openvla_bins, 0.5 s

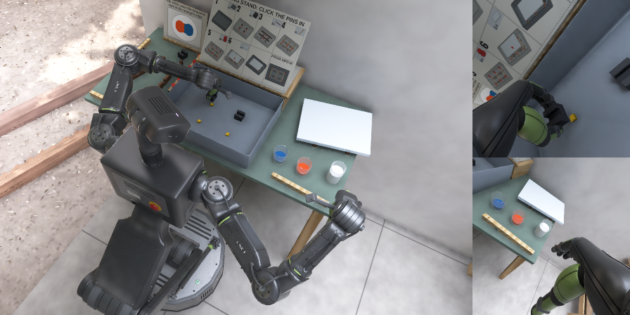R 303 171 1097, -6 54 84, 46 -73 51, 96, tips 15 -12 123, 21 106 124, 4 106 125, -13 107 122, -28 104 102. L -106 -272 1522, -27 42 86, -46 73 -50, 30, tips 15 -23 124, 23 -68 125, 7 -68 125, -10 -43 56, -22 -42 51. Base. Camera 2002, 6 -55 -84

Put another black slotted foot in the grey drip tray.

128 128 128 128 128 128 255 128 128 128 128 128 128 128 128 128 128 128 128 128 128 128 127 137 141 127 131 128 40 127 132 130 129 126 129 128 126 130 128 128 128 128 128 128 128 128 128
